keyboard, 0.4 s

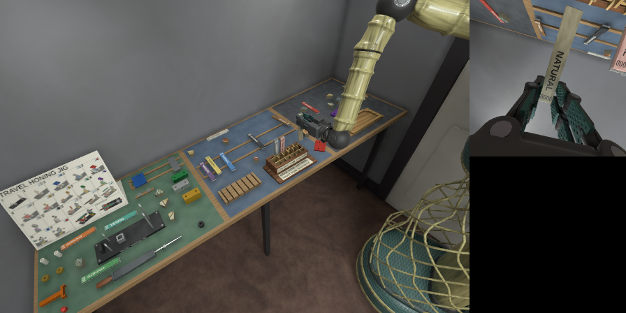R 246 713 928, -44 17 88, -89 0 -45, 24. Base. Camera 954, -8 71 70, 99 11 0

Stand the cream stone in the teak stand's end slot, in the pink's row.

> a3 f22 s9 i11 q4 j6 x10
